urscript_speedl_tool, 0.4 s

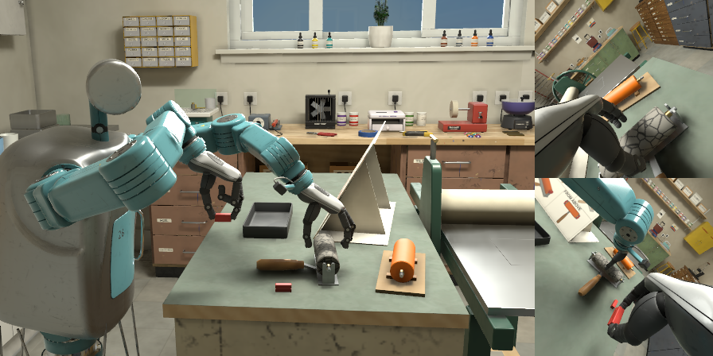R -95 349 1174, 0 100 0, 100 0 -3, 18, tips 16 23 124, 15 66 126, 7 45 62. L 129 443 1253, 0 100 0, -100 0 2, 66, tips 15 -6 125, 21 -89 126, 4 -87 125. Base. Camera 511, 0 23 97, 100 1 0

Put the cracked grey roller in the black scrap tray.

speedl(in_tool([0.000, 0.000, 0.000, 0.00, 0.00, 0.00]), a=5) # right
rq_move(247) # right
set_thumb([0.000, 0.000, 0.000]) # right
set_index([0.000, 0.000, 0.000]) # right
set_middle([0.000, 0.000, 0.000]) # right
speedl(in_tool([0.001, 0.000, 0.066, 0.00, 0.00, 0.00]), a=5) # left
rq_move(94) # left
set_thumb([0.000, -0.003, 0.000]) # left
set_index([0.000, 0.005, 0.000]) # left
set_middle([0.000, 0.003, 0.000]) # left
set_base([0.000, 0.000, 0.000])
